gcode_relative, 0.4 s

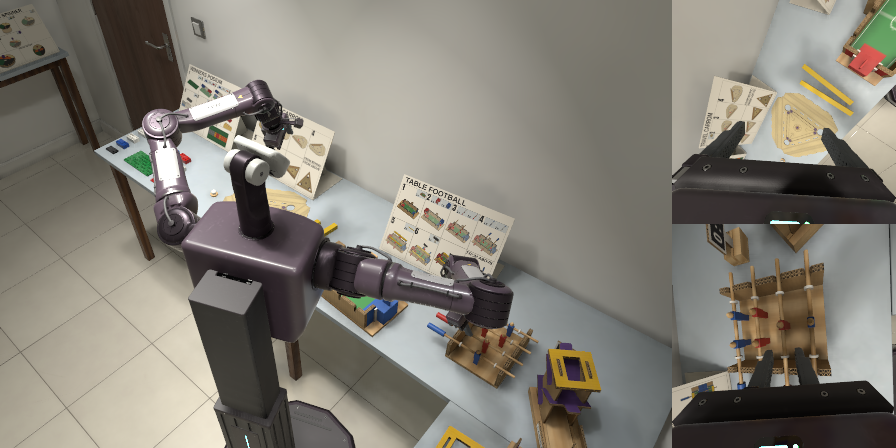R 333 -516 121, 14 -36 -92, -90 34 -27, 30. L 629 198 431, 42 -2 -91, -90 -5 -42, 110. Base. Camera -709 -481 1446, 69 26 -68, 33 -94 -2

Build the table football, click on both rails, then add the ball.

T1 G91 G1 X5.5 Y-13.5 Z-36.0
